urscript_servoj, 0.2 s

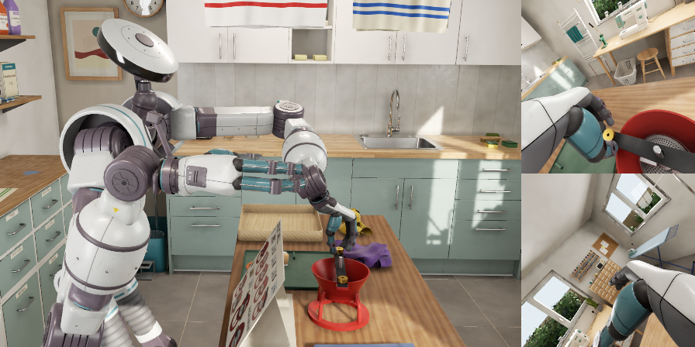R joints 26 42 52 123 66 -68 79, 549 -599 1391, 79 61 -6, 61 -79 3, 119, tips 21 -14 152, 30 130 154, 6 130 155. L joints 110 25 -106 106 57 -96 127, 694 27 983, 0 -2 -100, -73 -68 1, 31, tips 21 -32 154, 34 -83 154, 9 -83 154. Torso joints 511. Base. Camera 640 -1474 1612, -13 96 -26, 99 13 1
servoj([0.4520, 0.7406, 0.9092, 2.1406, 1.1566, -1.1870, 1.3730]) # right
rq_move(0) # right
set_thumb([0.021, -0.014, 0.152]) # right
set_index([0.030, 0.130, 0.154]) # right
set_middle([0.006, 0.130, 0.155]) # right
servoj([1.9180, 0.4399, -1.8426, 1.8523, 0.9959, -1.6764, 2.2162]) # left
rq_move(190) # left
set_thumb([0.021, -0.032, 0.154]) # left
set_index([0.034, -0.083, 0.154]) # left
set_middle([0.009, -0.083, 0.154]) # left
set_torso([0.511])
set_base([0.000, 0.000, 0.0000])

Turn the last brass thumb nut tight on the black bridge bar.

servoj([0.4513, 0.7393, 0.9110, 2.1398, 1.1586, -1.1865, 1.3702]) # right
servoj([1.9360, 0.3173, -1.8686, 1.6767, 1.2701, -1.8437, 2.6102]) # left
rq_move(189) # left
set_base([0.000, 0.000, 0.0002])
